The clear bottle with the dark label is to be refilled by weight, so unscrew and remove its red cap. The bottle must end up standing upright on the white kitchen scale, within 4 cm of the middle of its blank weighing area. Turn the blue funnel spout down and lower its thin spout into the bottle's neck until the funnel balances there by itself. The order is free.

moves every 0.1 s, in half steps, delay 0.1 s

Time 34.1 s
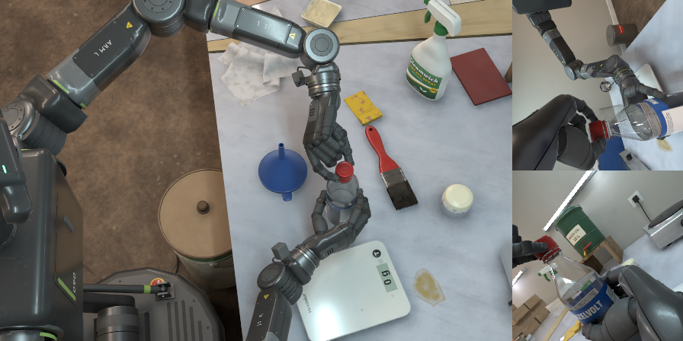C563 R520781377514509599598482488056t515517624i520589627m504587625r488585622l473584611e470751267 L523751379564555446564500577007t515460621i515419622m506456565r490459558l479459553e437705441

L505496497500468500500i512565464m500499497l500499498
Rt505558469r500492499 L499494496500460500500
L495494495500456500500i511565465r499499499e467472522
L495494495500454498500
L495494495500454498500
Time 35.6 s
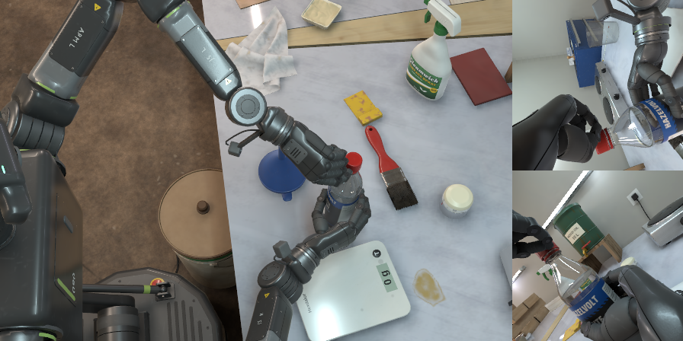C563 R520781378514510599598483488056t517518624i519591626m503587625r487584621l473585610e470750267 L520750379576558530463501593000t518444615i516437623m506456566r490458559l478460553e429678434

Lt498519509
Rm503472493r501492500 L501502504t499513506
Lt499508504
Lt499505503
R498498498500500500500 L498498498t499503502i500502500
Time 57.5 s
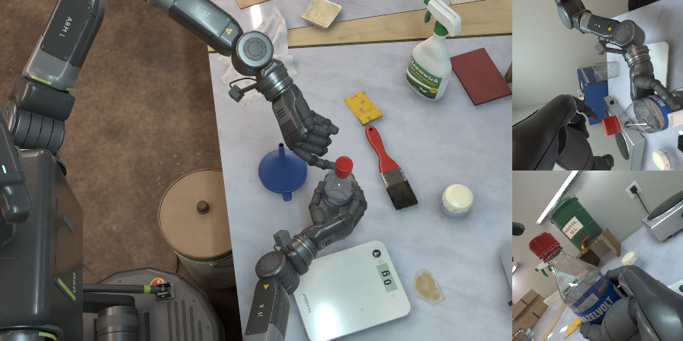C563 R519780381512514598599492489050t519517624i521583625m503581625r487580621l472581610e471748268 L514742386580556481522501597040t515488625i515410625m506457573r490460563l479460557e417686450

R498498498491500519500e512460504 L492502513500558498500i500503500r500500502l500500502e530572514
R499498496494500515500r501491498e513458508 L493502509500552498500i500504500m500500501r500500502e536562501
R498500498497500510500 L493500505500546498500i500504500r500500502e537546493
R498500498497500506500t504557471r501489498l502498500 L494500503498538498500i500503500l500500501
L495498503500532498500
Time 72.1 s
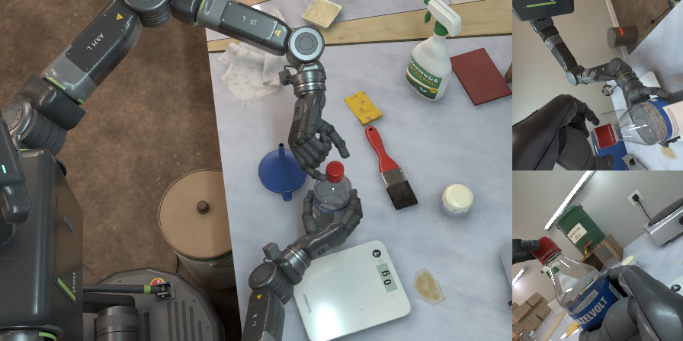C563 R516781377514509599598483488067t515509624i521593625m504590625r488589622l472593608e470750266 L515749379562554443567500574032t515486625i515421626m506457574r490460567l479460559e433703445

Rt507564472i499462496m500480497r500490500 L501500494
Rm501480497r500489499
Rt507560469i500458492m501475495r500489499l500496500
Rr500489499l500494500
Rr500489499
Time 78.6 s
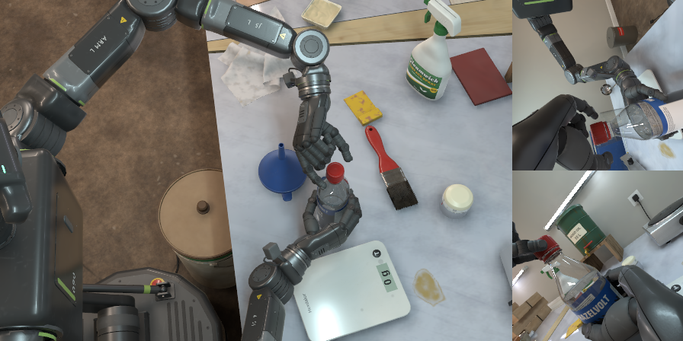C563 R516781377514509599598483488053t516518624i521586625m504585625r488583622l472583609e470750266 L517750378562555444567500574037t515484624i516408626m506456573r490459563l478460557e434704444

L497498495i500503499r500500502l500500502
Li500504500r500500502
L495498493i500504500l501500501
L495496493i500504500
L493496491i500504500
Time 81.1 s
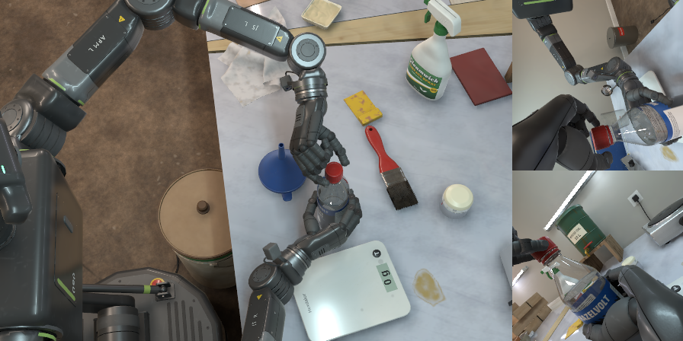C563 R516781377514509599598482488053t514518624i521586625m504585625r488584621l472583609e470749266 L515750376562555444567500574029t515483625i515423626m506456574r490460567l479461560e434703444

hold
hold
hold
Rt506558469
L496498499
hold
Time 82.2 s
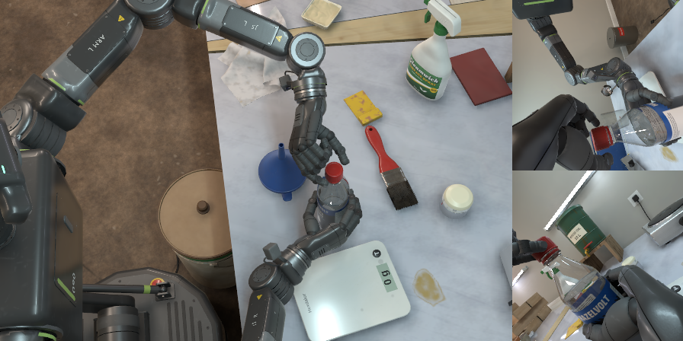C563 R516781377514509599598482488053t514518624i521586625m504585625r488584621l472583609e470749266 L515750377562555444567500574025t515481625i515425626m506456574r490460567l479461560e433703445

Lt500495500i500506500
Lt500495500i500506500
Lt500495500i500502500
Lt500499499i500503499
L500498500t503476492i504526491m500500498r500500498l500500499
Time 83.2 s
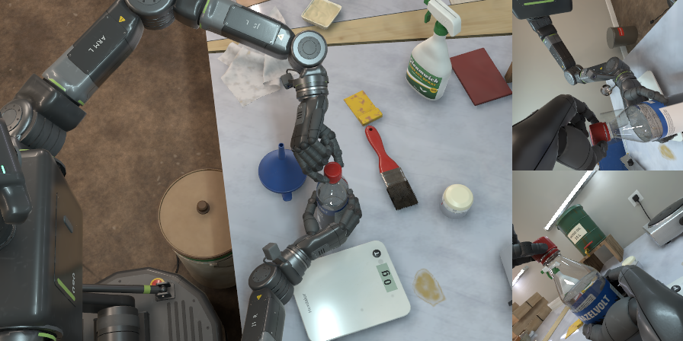C563 R516781377513509599598482488053t514518624i521586625m504585625r488584621l472583609e470749266 L516751378562555444567500574009t515462621i515421623m506456570r490460562l479460556e434703444

Rt507558469i499465493l501496500 L504496503t508459472m500500497r500500497l500500498
L502496500t508461473i514568459m500500497r500500497l500500498
L502496500
Rt507558469l500499500 Lm500500497r500499497l500499498
Rl500501500
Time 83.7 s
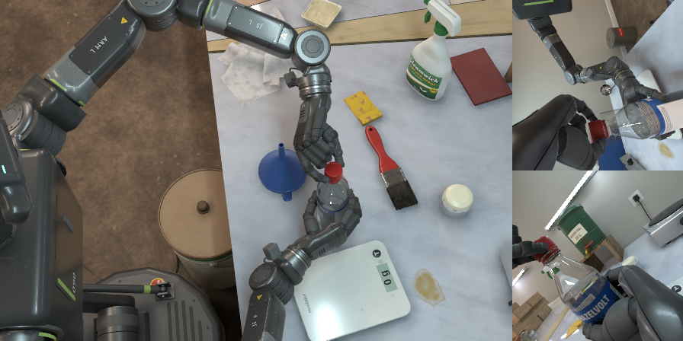C563 R516781377513509599598482488053t515518624i521586625m504585625r488584621l472582609e470749266 L517751379562555443568500574008t515461620i514419623m506456566r491460558l479460553e435704443

hold
Lm500499498r499499499l500499499
Rr500489499l500497501
hold
Lt507461473r500498499
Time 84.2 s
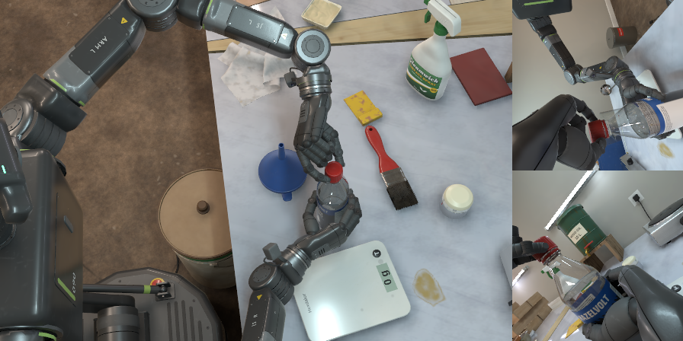C563 R516781377513509599598482488053t515518624i521586625m504585625r488584621l472582610e470749266 L517751379562555443568500574009t515461620i514419623m506455563r490458557l478458551e435704443

L496496499500496500500
L494496499500490500500
L492496499500482500500
L490496499500472500500
L490496499500466500500
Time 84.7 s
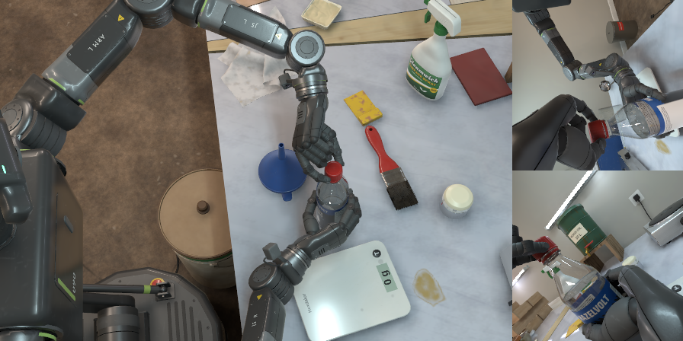C563 R516781377513509599598482489053t515518624i521586625m504585625r488584621l472582610e470749266 L517751379567555450560500580009t514461621i514420622m506455563r490457556l478458551e431703446

L492494497500464500500
L494494497500472500500
L496494497500482498500
L498496500500492498500t510458471i513565462
hold
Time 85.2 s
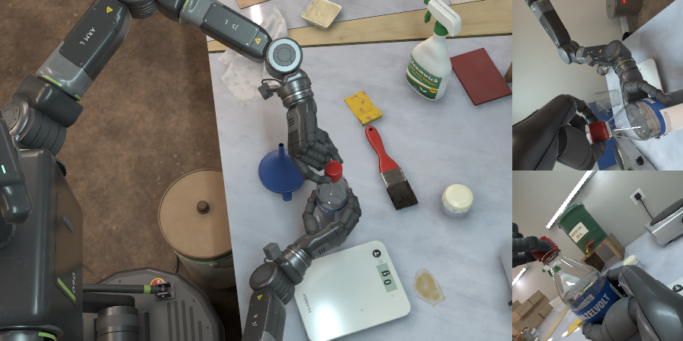C563 R515781378512509599598482490053t515518624i521586625m504585625r488584621l472582610e470749266 L516751379574554461546500589010t513463622i515422621m506455563r490457556l478458551e426701450

hold
L496494499500490500500
L494494499500482500500
L492496499500478500500
L494494499502478498500t511457470i513565463
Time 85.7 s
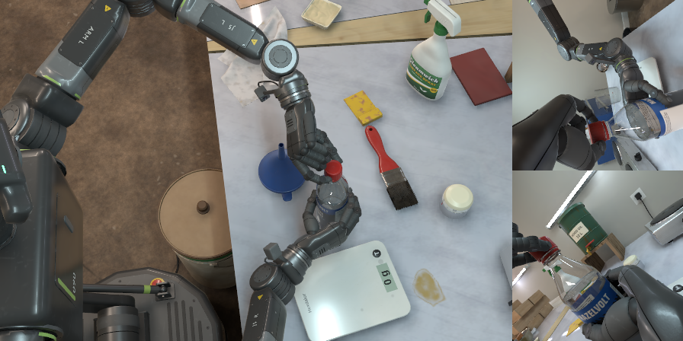C563 R515781378512509599598482490053t515518624i521586625m504584625r488584621l472582610e470749266 L516751379577555466540501592010t512464622i515422621m506455563r490457556l478458551e425700451

hold
L498494498500490498500
L498496498
hold
hold
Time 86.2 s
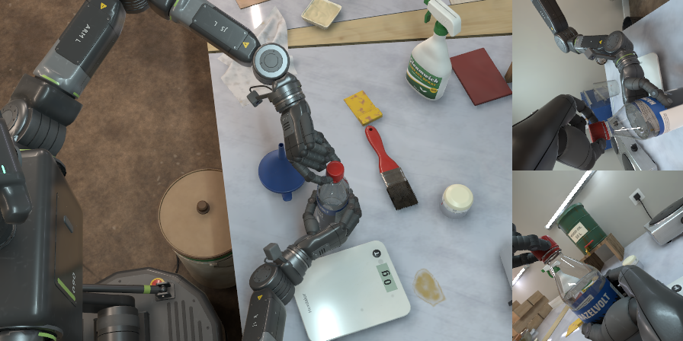C563 R516781377512509599598483489052t516518624i521586625m504584625r488583621l472582610e470749266 L516751380579554471534500594008t514461621i515421622m506455563r490457556l478458551e423699451

L500496498502512500500t505477488i506542487
L502496498502524500500t500501500i501508500
Ri500464493m500480497r501489499l501499500 L506496499500532500500i501499500
L506498501500530500500t500497499i501495500
L500496502500522500500t499498499i500496499
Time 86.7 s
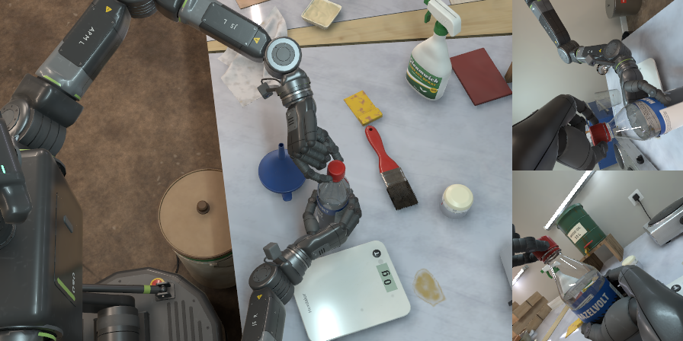C563 R516781377513509599598483488052t517518624i521586625m503584626r488583621l473582610e470749266 L516751379573554458550500587013t515465622i515419622m506455563r490457556l478458551e428702449

L494494501500514500500t499501500i500498500
L487488504500510500500t499515501i499491501m500501504r500502503l500501502
L485486508500512500500t500526502i500487503m500502507r500501503l501503503e500494498
L483480510500514500500i500492502m500501508r500502506l500502505e500492498
L478478511500516500500t501513501i501499501m500500506r500500504e498492500
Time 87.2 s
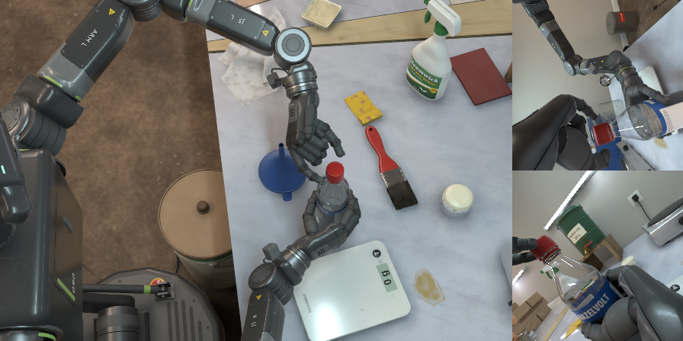C563 R516781377514509599598483488052t517518624i522586625m503584626r488583621l473582610e470750266 L513748381567554449561500580041t514488624i515406625m506457570r490459561l478461555e428701449

L481478509500516500500i500504501m500500505r500501502l500500502
L483482510500514500500i500504501r500500502l501500502
L487488504i500504500r500500502
L492490503502506500500i500504500r500500502
Li500504500r500500502l500500502
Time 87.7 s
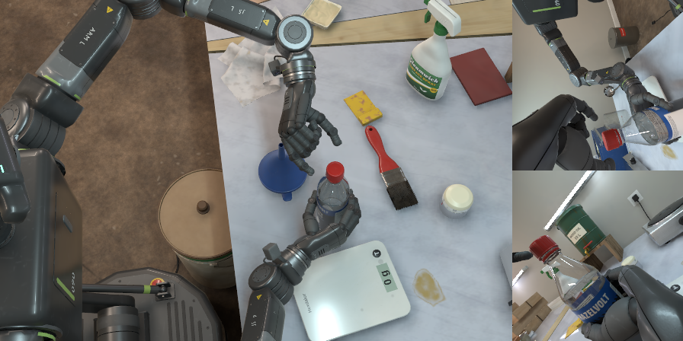C563 R516781377514509599598483488052t517518624i522586625m503584626r488583621l473582610e470749266 L510745383562554444567500574041t515490624i515412625m506457574r490459564l479461558e427700449

L496496497i500503500
hold
Li500501500r500501501
hold
Rt504558469m501481495l500499500 Lt500501500i500499500m500500501
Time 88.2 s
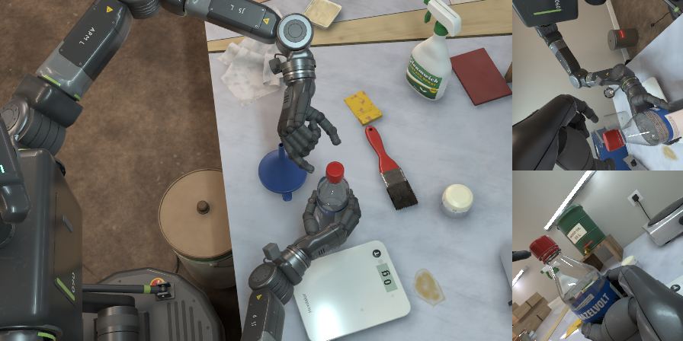C563 R516781377514509599598483488052t517518624i522586625m503584626r488583621l473582610e470749266 L510745383562555444568500574039t515490624i515415625m506457574r490460566l478461560e427700449

Lt500506501i502494501m499499512
Lt500513501i505486501m498488533
Lt500518499i506483499m499458546
Lt500515498i506487498m501445536
Li504493498m502451516
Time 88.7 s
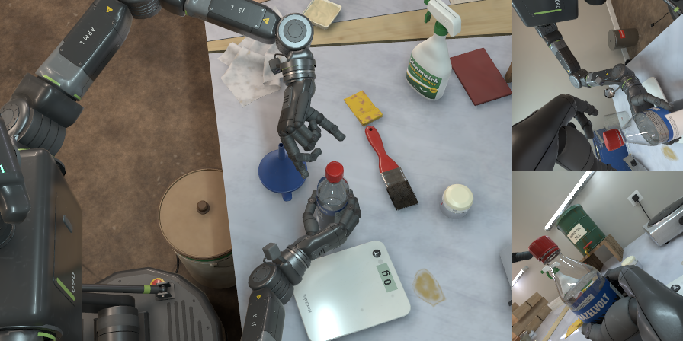C563 R516781377514509599598483488052t516518624i522586625m503584626r488583621l472582610e470749266 L510745383562555444568500574084t515508624i521397625m505420623r490460566l478461560e427700449

Lt500504499m501473502
hold
Lm500497500
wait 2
L501502494t500495501i500509501m500506500
L503506490t500489501i500514501m500512500
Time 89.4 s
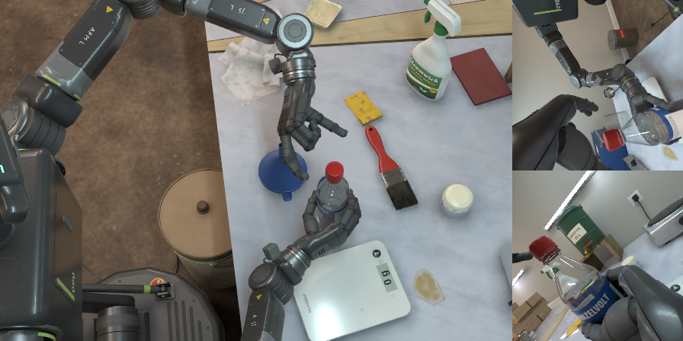C563 R516781377514509599598483488052t516518624i522586625m503584626r488583621l473582610e470749266 L510745383562555444568500574096t515511623i524397625m506395625r490460566l478461560e427700449

L506510485t500488501i500514501m500512500
L508512483t500487500i500512500m500512500
L509512481t500488500i500512500m500512500
L509512481t500487500i500511500m500512500
Rt503558469m502481495 L510512483t500489500i500504500m500511500
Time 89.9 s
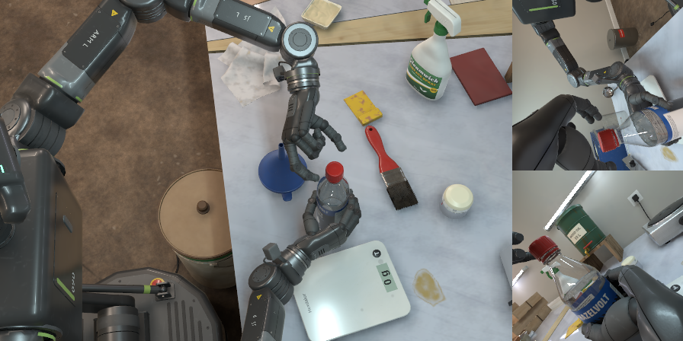C563 R516781377514509599598483488052t516518624i522586625m503584626r488583621l473582610e470749266 L512748379562555443568500574059t515491624i523419626m506416625r490460566l478461560e431702447

L510510485t500496500i500504500m500505500
L510506489t500497500m500504500
L505504491t500496500i500504500m500503500
L503502494t501480497i499510499m500510498r500500498l500500498
L501502496t500496500i500502500m500502500r499500500l501500500
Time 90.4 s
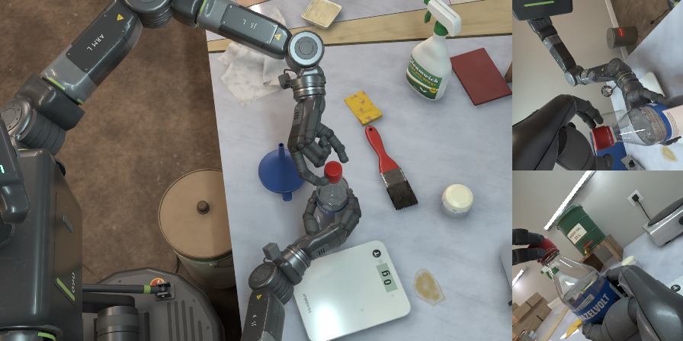C563 R516781377514509599598483488052t515518624i522586625m504584626r488583621l473583609e470749266 L515750377562555443568500574039t515479624i523426625m506425625r490460565l478461559e433703445

L501500496t500504500i500497500m500497500r500500501
Lt500510501i501494500l500500501
Li501497500
Lt500502500i500499500
hold
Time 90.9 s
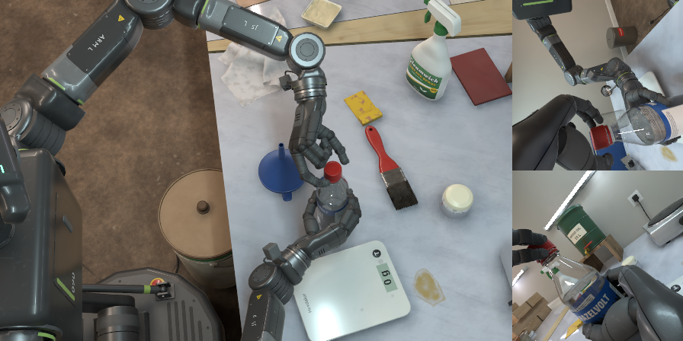C563 R516781377514509599598483488052t515518624i522586625m504584626r488584621l473583609e470749266 L515751377562555444568500574047t515484624i524422625m506422625r490460566l478461560e433703445

hold
L496494499t500495500i500505500m500505500
L496492499
Lt500495500i500505500m500505500
L496496497t500496500i500505500m500505500
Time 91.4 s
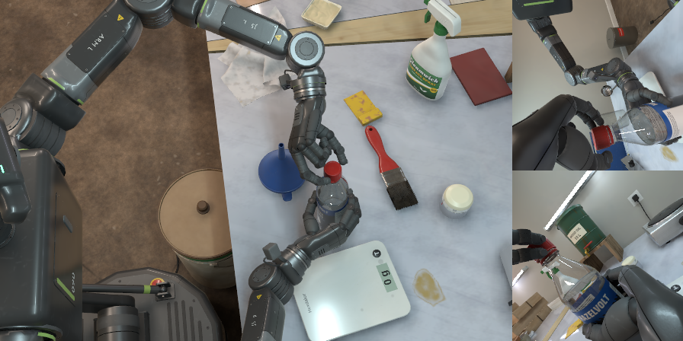C563 R516781377514509599598483488052t515518624i522586625m504584626r488584621l473583609e470749266 L515750377562555444568500574036t515479624i524428625m506428625r490460566l478461560e433703445

Rt506558469m500480495 Lt500496500i500505500m500505500
Li500505500m500505500
L500498500t500501500i500500499m500505500
Lt501488497i499506498m500505498r500500499
L502498500t504463486i498518494m500515493r500500497l501499498
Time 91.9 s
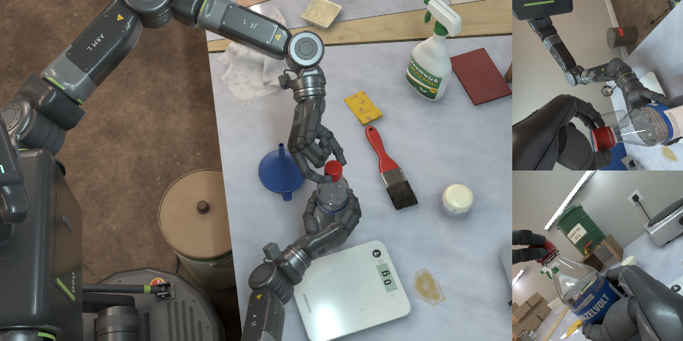C563 R516781377514509599598483488052t515518624i522586625m504584626r488583621l473583609e470749266 L515750377562555444568500574029t516476624i523431625m506433625r490460566l478461560e433703445

L502498500t507446469i497529489m499525486
L502498500t508444463i496532486m499528484r500500497l501500497
L502500500t508444464i494534486m498530484r500500497l500500498
L502500500r500500497l500500498
L502498500t509445463i494534485r500500497l500500498
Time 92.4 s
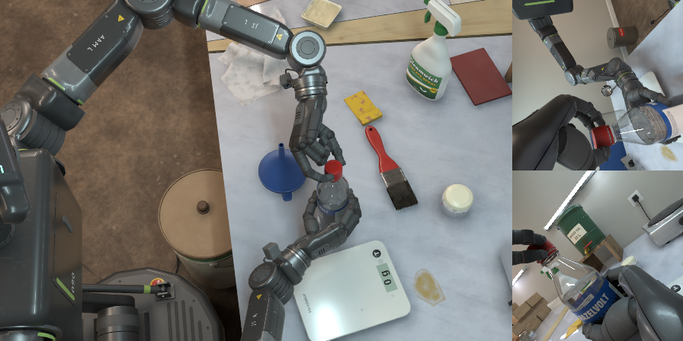C563 R516781377514509599598483488052t515518624i522586625m504584626r488583621l473583609e470749266 L515750377562555444567500574026t516473624i524431625m506433625r490460561l479460556e434703444

L502498500i496535484r500500497l501499498
hold
L502500500r500499497l500499498
hold
hold
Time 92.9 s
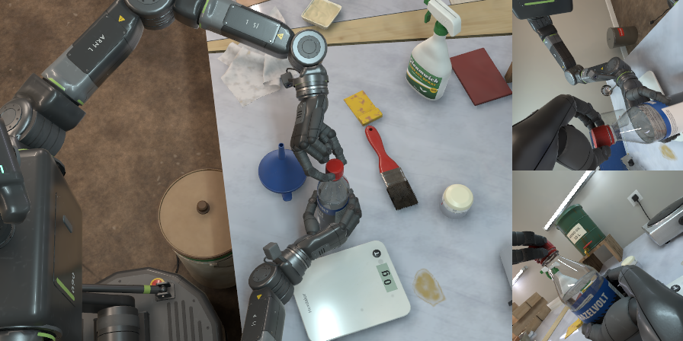C563 R516781377514509599598483488052t516518624i522586625m504584626r488583621l473583609e470749266 L516750378562555443568500574026t516473624i523431625m506433625r491459557l479459553e434703444

Lt508445463r499499499l500499498
hold
hold
L495500495500496500500r500498499
L489500492500490500500
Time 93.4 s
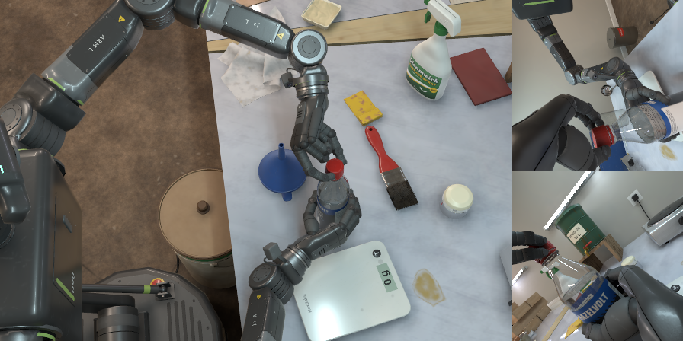C563 R516781377514509599598483488052t516518624i522586625m504584626r488583621l473583609e470749266 L516750378562555444567500574026t516473624i523431625m506433625r490458556l478458551e434703444

L489498492500480500500
L491498493500470500500
L493498493500464500500
L495498495500464498500i496533486
L496496497500474498500e481484509
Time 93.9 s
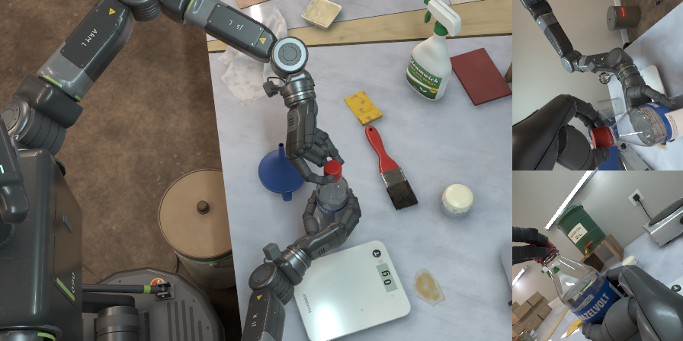C563 R515781377512509599598482489052t515518624i522586625m504584626r488583622l473583609e470749266 L514750377573555460547501588026t512475624i525434624m506434624r490457556l478458551e427701449

hold
Lt512442461i494530487m498527486
hold
hold
L500498498501492496500
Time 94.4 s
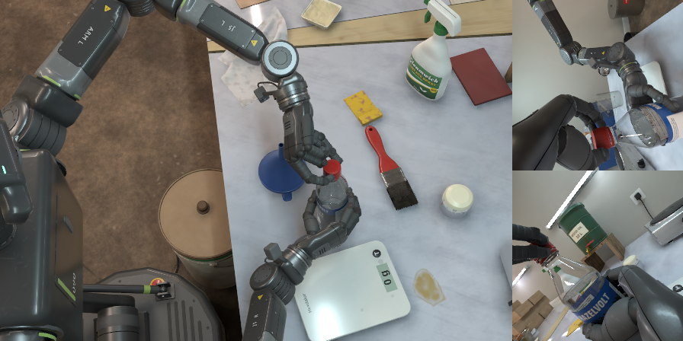C563 R516781378512509599598482490052t515518624i522586625m504584626r488584622l473583609e470749266 L514750377574555461546501589026t512475624i525434624m507435624r490457556l478458551e426699449

L498498498501486496500
L498498498503480496500
Rt507558469i498465492r500489499l499498500 L500498498502480498500t514442461
hold
hold
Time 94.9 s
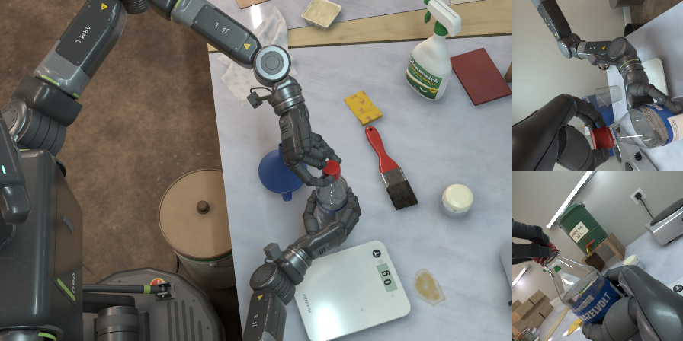C563 R515781378511509599598482490052t515518624i522586625m504584626r488584622l472583609e470749266 L514750376577555468537502593025t512475624i525435624m507435623r490457556l478458551e424698450

L502498502503494496500
Lt515442460
hold
hold
L502498500502486498500
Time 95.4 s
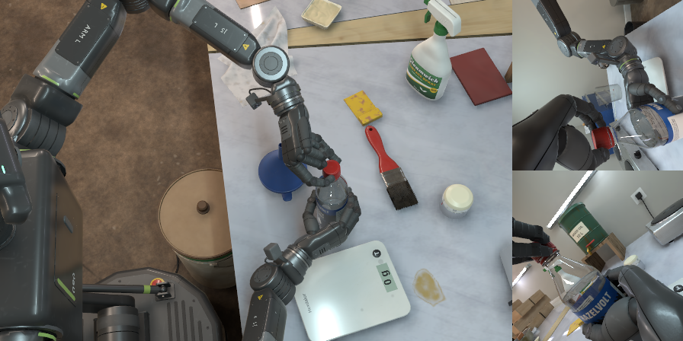C563 R515781378511509599598482491052t515518624i522585625m504584626r488584622l472583609e470749266 L514750376577555468537501593025t513475624i525435624m507435623r490457556l478458551e424698450

L500498498502478498500
L498498498502474498500
L500498498502474498500
hold
Rl501497500 Lt516442460i494530487
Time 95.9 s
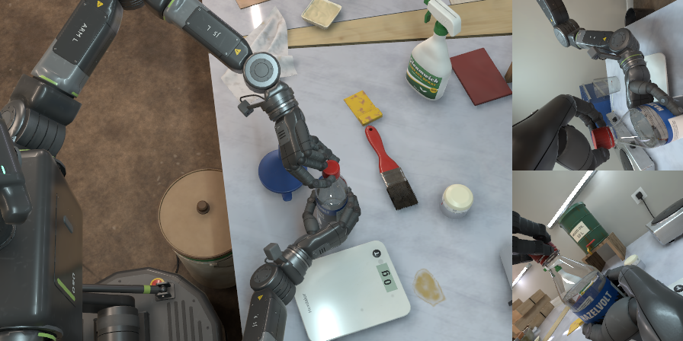C563 R515781378511509599598482491052t515518624i522585625m504584626r488584622l472584609e470749266 L514750376581555479525501597025t512475624i525435624m507435623r490457556l478458551e423695450

L502498502503492496500
hold
Rl501499500
hold
L500498500502488498500
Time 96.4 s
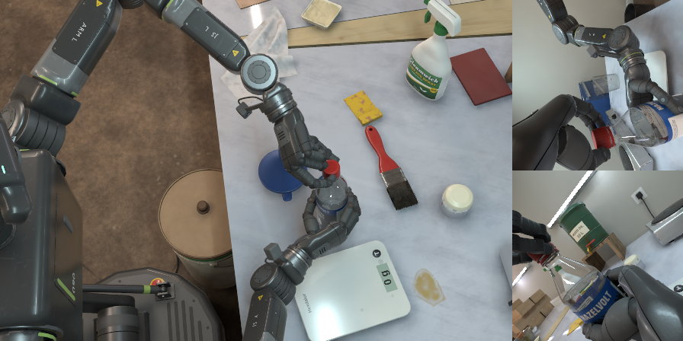C563 R515781378511509599598482491052t515518624i522585625m504584626r488584622l473584609e470749266 L514750376581555480524501597026t514475624i524434624m507435623r490457556l478458551e423695450

L498498498502480500500
L499498496500472500500t515441459
L499500494500468498500
L499500496502472498500t515441458m498525488
Rt508557469l500498501
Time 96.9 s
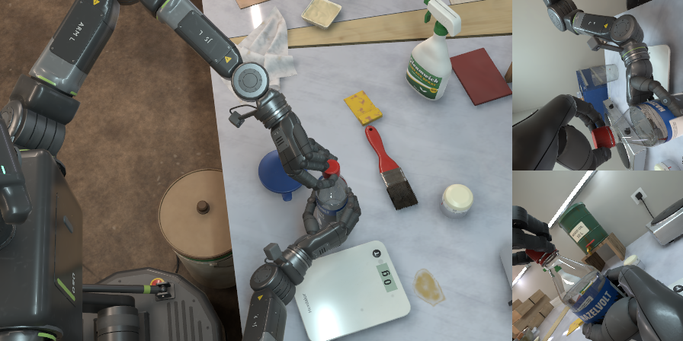C563 R515781377511509599598482490051t515518624i522585625m504584626r488584622l473584609e470749266 L514750376584554493508500600026t516475624i524434624m506436624r490457556l478458551e422690448

hold
Rl500496501 Lt510443460i496534484
hold
L497502495498498500500t507445462i496537483m503526485
L499502494498488500500
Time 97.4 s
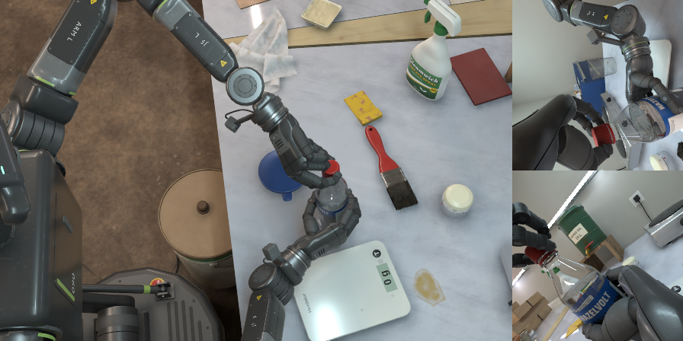C563 R516781377513509599598481488051t515518624i522585625m504583625r488583622l473584609e470750266 L514749377584554498503499600025t520473623i523431626m503435625r490457556l478458551e422688447

L501500492498472502500
L502498488497454504500
L504496484497440506500e533444434
L506496483495428509500e544458427
L508496483494418511500t506445462i497536483m500527484e556484431
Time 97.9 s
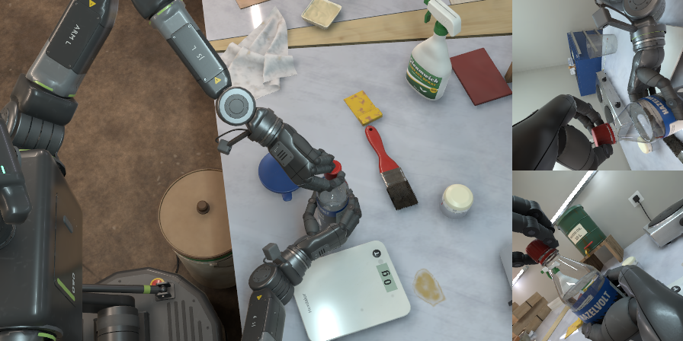C563 R516781377514509599598482488051t516518624i522585625m504583625r488583622l472583609e470749266 L516749376574559532460500592025t520473623i523431626m505435625r490457556l478458551e428677435

L510496485492414513500e566520443
L510496487490414513500e572540445
L507496491491414507500e570532429
L505498491496414501500e566516404
L506498489498414498500
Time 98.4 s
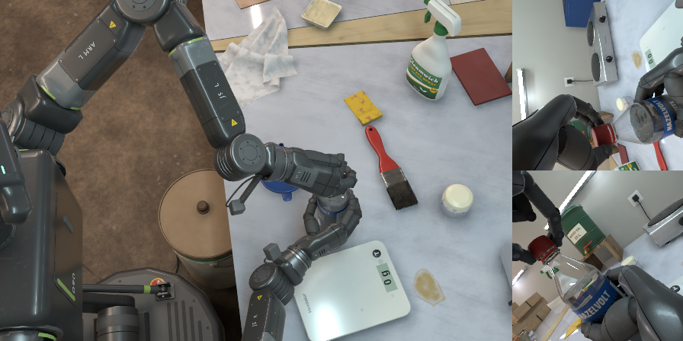C563 R516781377514509599598482488051t517518624i521585625m504583625r488582622l472582609e470749266 L516749376532566568410499543025t519473623i523431625m506435625r490457556l478458551e443682419

L508496489500414498500t506445463e559532397
L509496493500414498500e556548403
L508496497500416498500e547550406
L506496499500426498500e534540412
Rt504557470r501489499 L504496499500436498500
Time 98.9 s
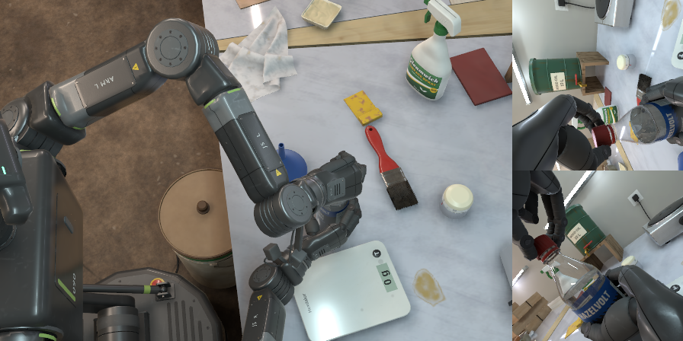C563 R516781377513509599598483488051t518518624i521585625m504583625r488582622l472582609e470749266 L516749376487566574401499484025t517473623i523432625m506434625r490457556l478458551e455690397

L502496500500454498500
L502496500502468498500
L500496502502484498500e511524481
hold
L498496502500498498500
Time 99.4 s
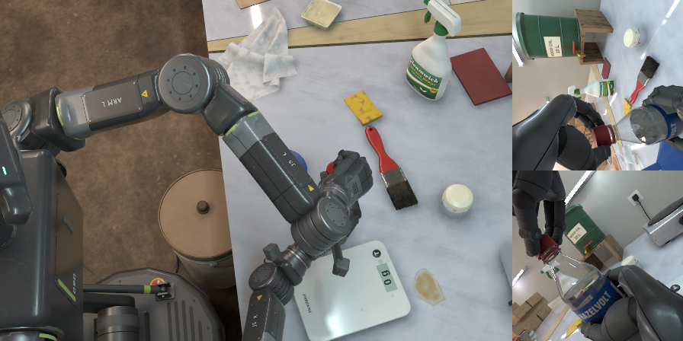C563 R516781377513509599598483488051t517518624i521585625m504583625r488582622l472582609e470750266 L516749375469566569408499460025t517473623i523432625m506434625r490457556l478458551e457696389

hold
hold
Lt503467487i498519494m500516493
Lt499500500i500501500m500501500
Lt500501500i500499500m500499500
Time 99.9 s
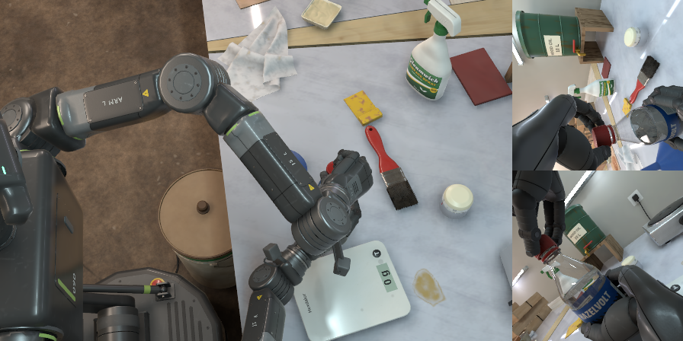C563 R516781377514509599598483488051t517518624i521585625m504583625r488582622l472582609e470750266 L516749375469566569409499460029t516476624i523431626m506433626r490457556l478458551e457696389

Rt503557470l502499500 Lt500501499i500498500m500499500
Lt500500499i499498500m500498499
Lt500501500i499497500m500498500
Lt499507500i500492499m500492499r500502504l500501503
Lt499513501i501488500m500488500r500501504
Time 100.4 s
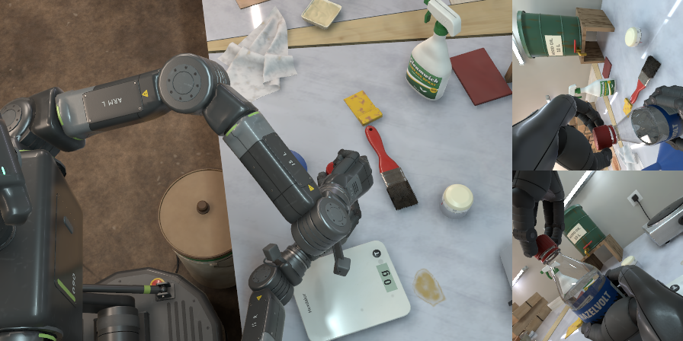C563 R516781377514509599598483488051t517518624i521585625m504583625r488582622l473583609e470750266 L516749375469566569409500460040t516481623i523424625m506427625r490458558l478459552e457696389

Lt499515501i501484500m500484500r500502507l501502506
Lt499513501i501485500m500486500l500501503
Li500492500r500500503l500500503
Li500499500r500500502l500500502
Lt500501500i500502500r500500502
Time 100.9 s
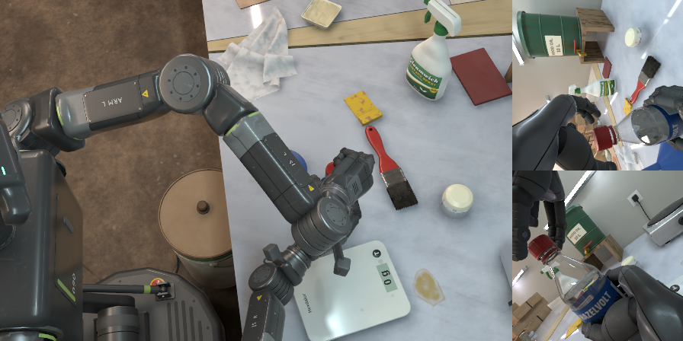C563 R516781377514509599598483488051t517518624i521585625m504583625r488582622l473583609e470750266 L516749375469566569409500460071t515496625i524410625m506411625r490459564l478460558e457696389

Rr502489498l499498500 Li500502500
Lr500500502l501500501
hold
L497496495500504500500
Rt503557471l500499500 L496490485498510498500l500501501
L495484475496520497500
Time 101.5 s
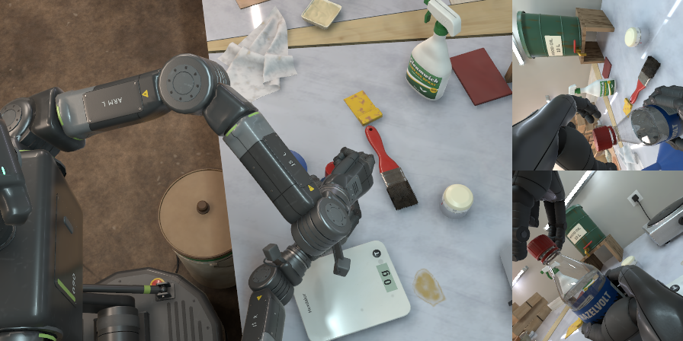C563 R516781377514509599598483488051t517518624i521585625m504583625r488582622l473583609e470750266 L516749375470566569408500461071t515496625i524410625m506411625r490459566l479460559e457695389

L494478473496532497500
L491478477498548500500
L484480482500562500500e476456555
L480484487500566500500
L477488493500562500500
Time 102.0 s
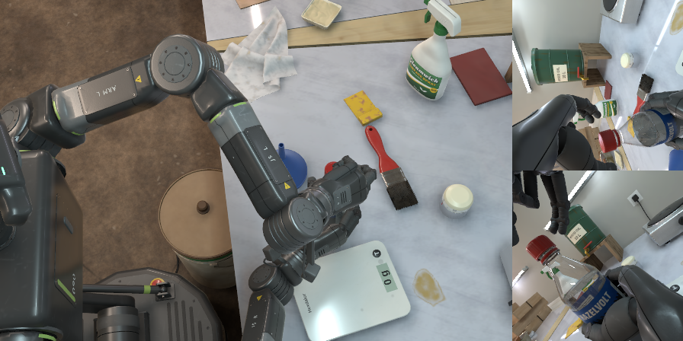C563 R516781377514509599598483488051t516518624i521585625m504583625r488582622l473583609e470750266 L516745369497567574400500496071t515496625i524410625m506411625r490459566l479461560e453687399

L482492498500544500500
L490494501500524500500
hold
hold
hold
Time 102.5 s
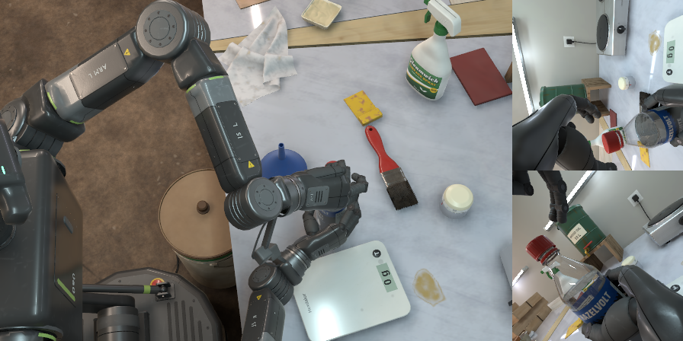C563 R516781377514509599598483488051t516518624i521585625m504583625r488582622l473583609e470750266 L514744368517567573402500522071t515496625i524410625m506411625r490459566l479461560e450685407

hold
hold
L498500502
L499500504
hold
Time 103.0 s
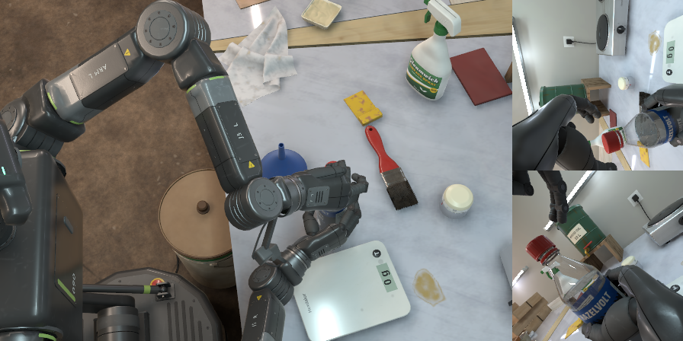C563 R516781377514509599598483488051t516518624i521585625m504583625r488582622l473583609e470750266 L514744369516567573402500522071t515496625i524410625m506411625r490459566l479461560e450685407

hold
hold
hold
Lt500501500i499498500m500505499
Lt500506500i497492500m499522491
